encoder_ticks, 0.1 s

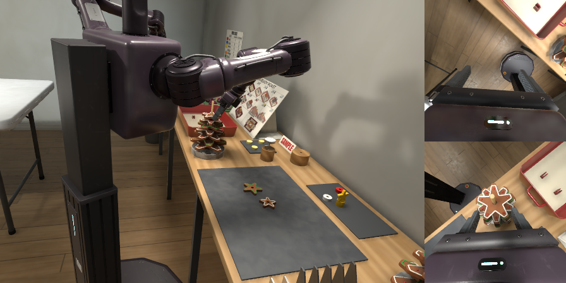R joints 108 28 -106 98 -58 34 -128, 447 14 188, -22 42 -88, 89 46 0, 72. L joints -1 129 2 117 -71 34 126, 384 403 255, 0 0 -100, 5 -100 0, 110. Torso joints 764. Base. Camera -368 -758 555, 66 64 -40, 72 -68 10
3274,2361,840,3163,1391,2432,587,72,2035,3512,2075,3375,1240,2437,3486,110,764,0,0,2048

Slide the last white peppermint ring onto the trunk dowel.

3280,2364,842,3163,1386,2439,586,72,2035,3512,2074,3375,1240,2437,3486,110,765,0,0,2048
